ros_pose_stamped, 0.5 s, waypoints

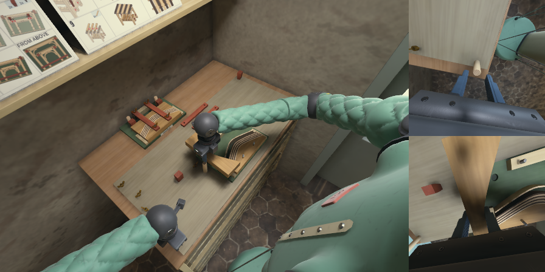R 577 -71 134, 0 1 -100, 10 -99 -1, 32. L 415 232 118, 0 0 -100, -99 -15 0, 38. Base. Camera 199 224 914, 48 -36 -80, -66 -75 -5
right_pose: {position: {x: 0.5775, y: -0.0707, z: 0.1336}, orientation: {x: -0.999, y: -0.050, z: -0.001, w: 0.004}}
right_gripper: {position: 0.0322}
left_pose: {position: {x: 0.4154, y: 0.2319, z: 0.1178}, orientation: {x: 0.758, y: -0.653, z: -0.001, w: 0.000}}
left_gripper: {position: 0.0381}
base: {forward: 0.0000, left: 0.0000, turn_left: 0.000}

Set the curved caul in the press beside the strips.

right_pose: {position: {x: 0.6041, y: -0.1529, z: 0.1325}, orientation: {x: -0.949, y: 0.316, z: 0.001, w: 0.002}}
right_gripper: {position: 0.0221}
left_pose: {position: {x: 0.4155, y: 0.2318, z: 0.1176}, orientation: {x: 0.758, y: -0.653, z: -0.001, w: 0.000}}
base: {forward: 0.0000, left: 0.0001, turn_left: 0.000}
